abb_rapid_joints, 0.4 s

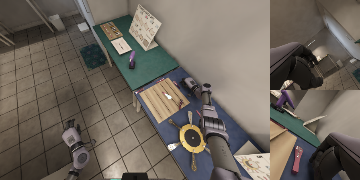R joints 35 29 36 95 -43 -86, 648 -450 11, 47 18 -87, 81 31 50, 0, tips 21 44 80, 20 47 124, 5 44 74, -11 40 66, -27 37 59. L joints -55 24 117 -96 -52 125, 261 400 143, 63 44 -64, -53 -37 -77, 34, tips 15 -22 125, 23 -72 125, 5 -72 125, -11 -40 66, -27 -38 59. Torso joints 634. Base. Head 0 66. Camera 219 0 786, 41 0 -91, 0 -100 0
T_ROB_R: MoveAbsJ [35.0,28.9,35.7,95.5,-43.1,-86.4], vmax, fine, tool0;
T_ROB_R: g_MoveTo 0.0;
T_ROB_R: Set_thumb [21.0,44.1,80.2];
T_ROB_R: Set_index [20.4,46.8,124.4];
T_ROB_R: Set_middle [5.0,43.8,74.3];
T_ROB_R: Set_ring [-11.3,39.9,66.4];
T_ROB_R: Set_little [-27.0,37.2,59.2];
T_ROB_L: MoveAbsJ [-54.8,23.8,117.3,-95.6,-52.0,124.9], vmax, fine, tool0;
T_ROB_L: g_MoveTo 34.5;
T_ROB_L: Set_thumb [15.0,-22.2,124.6];
T_ROB_L: Set_index [22.7,-71.8,125.5];
T_ROB_L: Set_middle [5.0,-71.5,125.2];
T_ROB_L: Set_ring [-11.3,-39.7,65.8];
T_ROB_L: Set_little [-27.1,-37.7,59.0];
Set_torso [634.1];
Set_base [0.0,0.0,0.0];
Set_head [0.1,65.9];

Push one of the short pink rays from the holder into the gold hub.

T_ROB_R: MoveAbsJ [32.7,31.3,45.1,90.1,-43.6,-75.6], vmax, fine, tool0;
T_ROB_R: Set_thumb [20.5,44.0,80.3];
T_ROB_R: Set_index [20.4,47.9,124.4];
T_ROB_R: Set_middle [5.0,43.0,74.7];
T_ROB_R: Set_ring [-11.2,40.0,66.3];
T_ROB_R: Set_little [-26.9,36.9,59.9];
T_ROB_L: MoveAbsJ [-54.8,23.9,117.3,-95.6,-52.0,125.0], vmax, fine, tool0;
T_ROB_L: Set_thumb [15.1,-21.7,124.7];
T_ROB_L: Set_index [23.1,-71.8,125.5];
T_ROB_L: Set_ring [-11.4,-39.7,65.8];
T_ROB_L: Set_little [-27.4,-38.0,58.4];
Set_base [-0.2,0.0,0.0];
